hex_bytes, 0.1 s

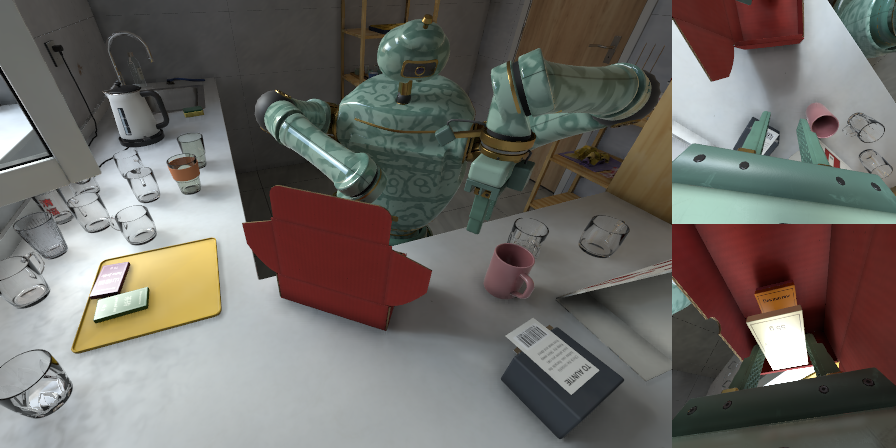R -27 475 516, -33 94 13, -34 1 -94, 57. L 240 323 429, 1 100 0, 64 0 77, 38. Base. Camera 1369, 0 61 79, 100 1 0

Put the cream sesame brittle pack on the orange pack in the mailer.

8438058C1800800800927800800800800800800A7B800800800
